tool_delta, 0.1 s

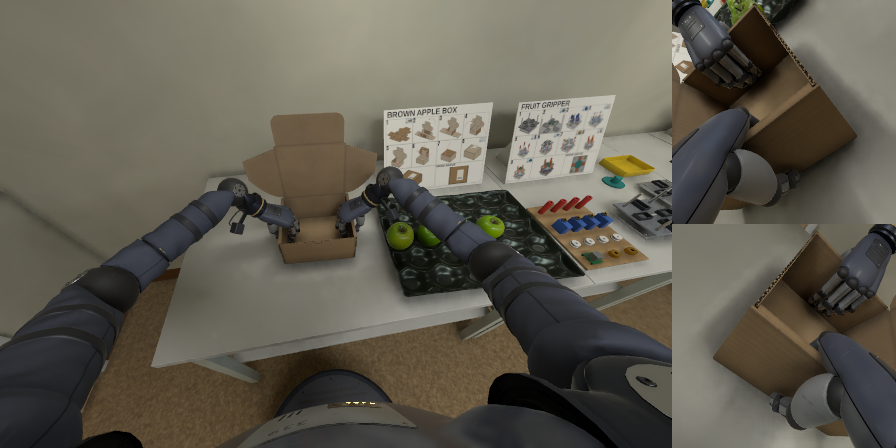R 46 584 456, 1 100 2, -99 1 -14, 5, tips 16 38 123, 21 58 124, 4 58 124, -12 58 121, -27 58 109. L -163 584 433, -2 100 2, -99 -1 -11, 5, tips 16 -37 124, 20 -57 124, 5 -58 124, -12 -63 121, -28 -57 109. Camera 609, 0 76 64, 100 0 0

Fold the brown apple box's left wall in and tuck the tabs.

R498501504500500500495t501510496i500496498m500497499r500499500l500500500 L498501503500500500495t502489497i500504499m500500500r500500500l500499500
